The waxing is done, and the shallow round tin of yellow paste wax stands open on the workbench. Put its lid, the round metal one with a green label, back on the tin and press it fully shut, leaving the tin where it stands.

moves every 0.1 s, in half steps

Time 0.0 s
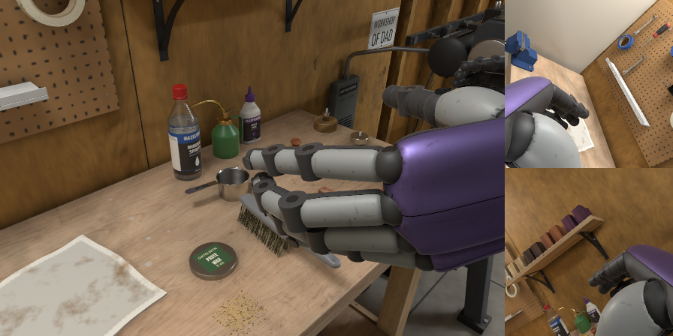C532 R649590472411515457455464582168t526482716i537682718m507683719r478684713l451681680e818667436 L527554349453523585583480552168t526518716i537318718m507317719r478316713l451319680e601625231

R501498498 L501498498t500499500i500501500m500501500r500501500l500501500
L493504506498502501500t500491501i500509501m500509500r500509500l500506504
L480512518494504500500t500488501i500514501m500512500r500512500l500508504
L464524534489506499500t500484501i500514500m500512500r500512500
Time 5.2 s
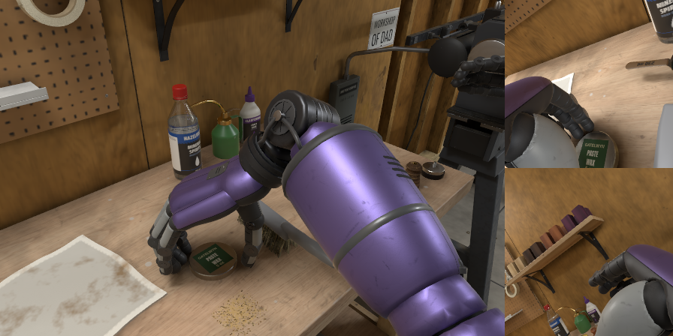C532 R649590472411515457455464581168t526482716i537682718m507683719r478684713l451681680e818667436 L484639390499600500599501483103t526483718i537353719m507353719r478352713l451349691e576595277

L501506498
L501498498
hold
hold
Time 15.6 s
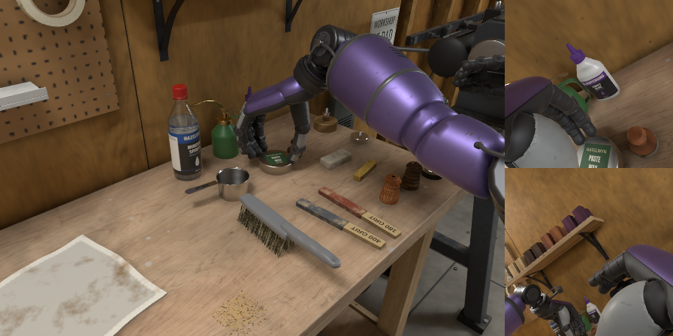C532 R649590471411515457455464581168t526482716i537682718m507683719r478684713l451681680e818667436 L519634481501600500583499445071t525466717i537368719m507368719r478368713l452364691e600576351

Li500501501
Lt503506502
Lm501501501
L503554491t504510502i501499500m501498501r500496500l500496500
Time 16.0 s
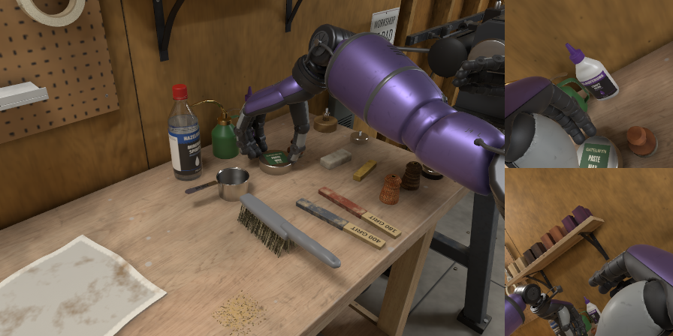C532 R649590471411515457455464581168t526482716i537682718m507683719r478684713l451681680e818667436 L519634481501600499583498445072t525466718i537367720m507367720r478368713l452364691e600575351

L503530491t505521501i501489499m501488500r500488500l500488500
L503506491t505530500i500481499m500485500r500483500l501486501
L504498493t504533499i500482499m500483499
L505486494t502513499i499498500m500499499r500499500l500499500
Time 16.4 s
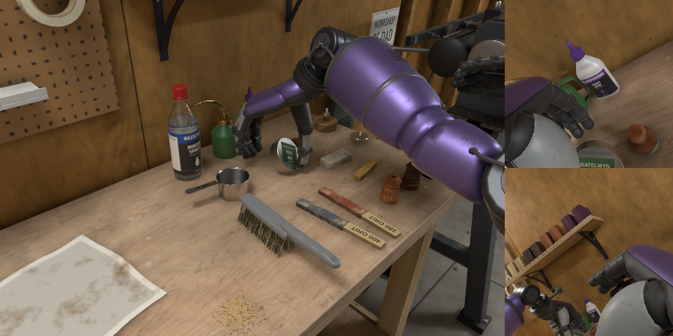C532 R649590472411515457455464581168t526482716i537682718m507683719r478684713l451681680e818667436 L519634481500600500584500445121t529496718i537349719m507349720r478351713l453350692e599577349

L505476496t498500499i500498500m500496499r500495500l499494499
L503470497t497498500i500494500m500493499r500490500l499488498
L505454494501500502500t497498500
L508436491503500503500i500494500m500494500
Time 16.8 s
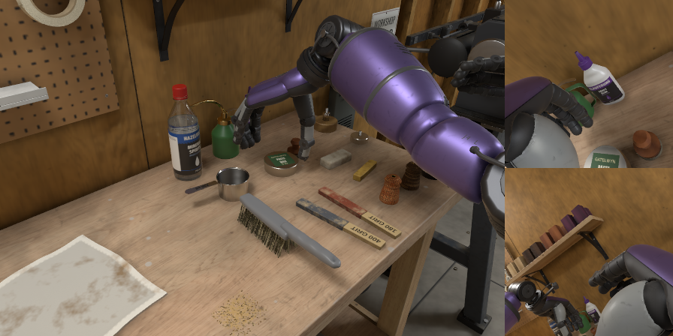C532 R649590472411515457455464582168t526482716i537682718m507683719r478684713l451681680e818667436 L520626480498600501584503445125t527495717i537344719m507343719r478342713l451339689e597577347

L514426485507500508500l501500500
L519432478508500512500
L522442475508502514500e483510472
L526448467511502516500
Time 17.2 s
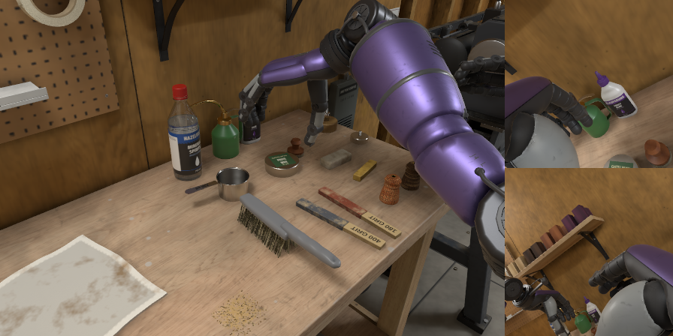C532 R649590472411515457454464581168t526482716i537682718m507683719r478684713l451681680e818667436 L523611476484598510582519447126t527494717i537342720m507342719r478342713l452340689e591582336

L532450459511502516500l500499500
L538458453508502514500
L544466450507500510500
L544478450504500507500
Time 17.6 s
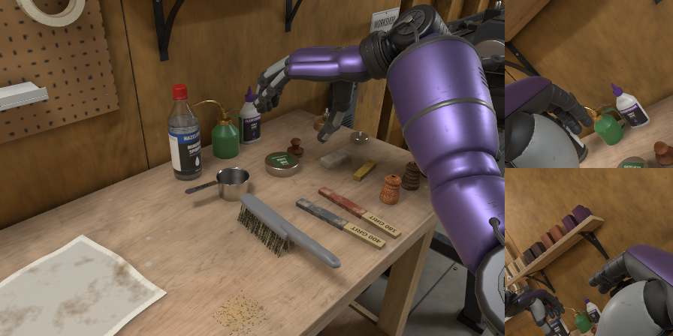C532 R649590472411515457454464581168t526482716i537682718m507683719r478684713l451681680e818667436 L532602466470593521578537450126t526494717i537342720m507342719r478342713l452339689e585592320

L533486457499502502500
L521494471495502497500
L509498487
hold
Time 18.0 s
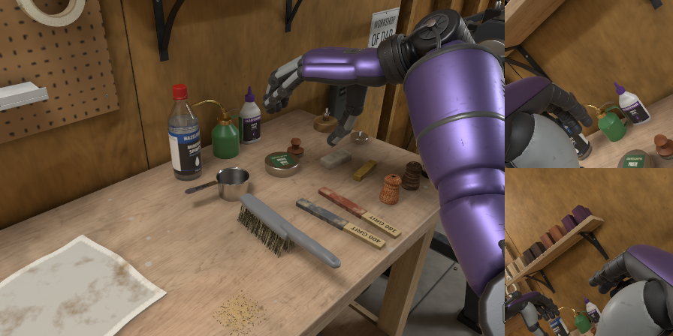C532 R649590472411515457455464581168t526482716i537682718m507683719r478684713l451681680e818667436 L535601461468592522577538450126t526494717i537343720m507342719r478342713l452339689e584595313

hold
hold
hold
hold
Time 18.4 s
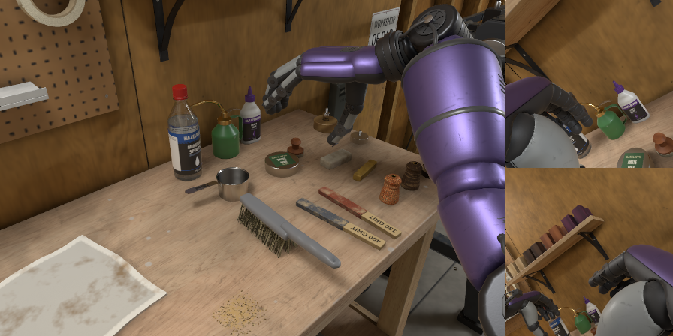C532 R649590472411515457455464582168t526482716i537682718m507683719r478684713l451681680e818667436 L535601461470593520578537449126t526494717i537342720m507342719r478342713l452339689e584594315

hold
hold
hold
hold
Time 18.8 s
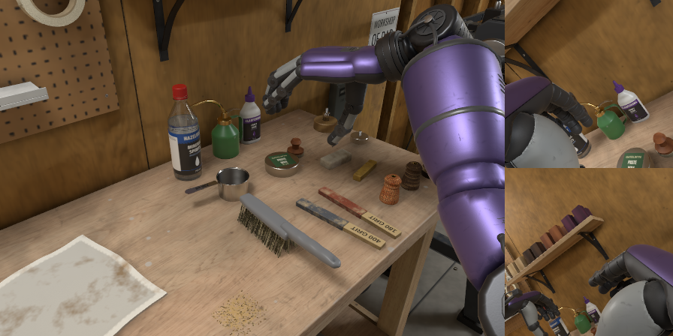C532 R649590472411515457455464582168t526482716i537682718m507683719r478684713l451681680e818667436 L535601461470593520578536449126t526494717i537342720m507342719r478342713l452339689e584594315

hold
hold
hold
hold
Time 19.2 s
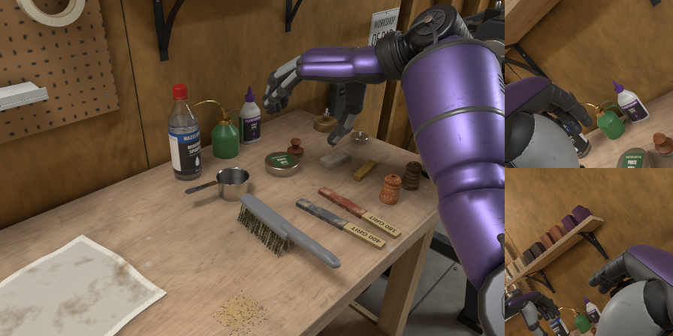C532 R649590472411515457455464581168t526482716i537682718m507683719r478684713l451681680e818667436 L535601461470593520578536449126t526494717i537342720m507342719r478342713l452339689e584594315

hold
hold
hold
hold
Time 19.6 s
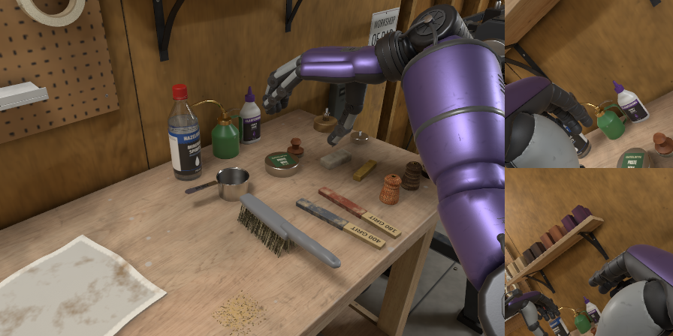C532 R649590472411515457455464581168t526482716i537682718m507683719r478684713l451681680e818667436 L535601461470593520578536449126t526494717i537342720m507342719r478342713l452339689e584594315

done
